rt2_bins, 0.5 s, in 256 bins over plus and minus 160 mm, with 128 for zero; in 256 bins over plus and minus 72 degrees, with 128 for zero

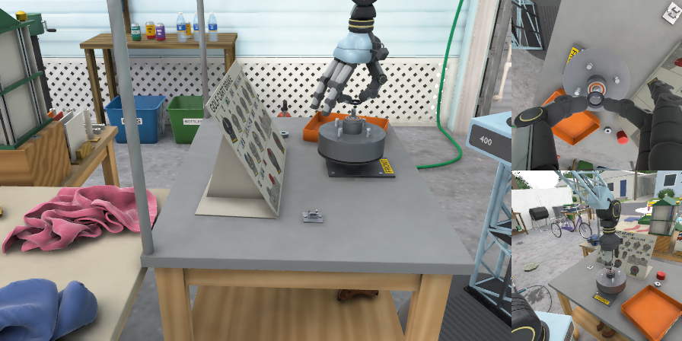R 457 -242 193, 0 0 -100, 100 -3 0, 23, tips 0 -26 158, 30 100 175, 0 20 160, -30 97 176. Base. Camera 1135 708 555, -35 -83 -44, -92 39 -1

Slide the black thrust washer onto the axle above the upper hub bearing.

0 128 128 121 128 128 128 241 128 128 128 128 128 128 128 128 128 128 128 128 128 128 128
